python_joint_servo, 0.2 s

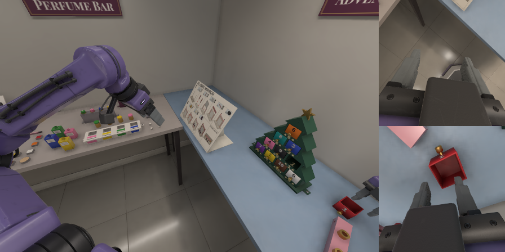R joints 106 59 62 66 -46 -96 -87, 570 -483 928, -1 2 -100, 87 49 1, 44. L joints 155 77 63 120 -38 -110 64, 439 299 1199, 45 -12 -88, -25 -97 0, 72. Torso joints 739. Base. Camera 130 33 1467, 72 30 -62, 38 -93 0
right.servo_j([1.843, 1.030, 1.079, 1.151, -0.802, -1.680, -1.515])
right.gripper.move(0.044)
left.servo_j([2.700, 1.344, 1.104, 2.094, -0.657, -1.914, 1.119])
left.gripper.move(0.072)
torso.move(0.739)
base.move(0.000, 0.000, 0.000)

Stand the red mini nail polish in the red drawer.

right.servo_j([1.904, 1.061, 1.028, 1.113, -0.736, -1.714, -1.217])
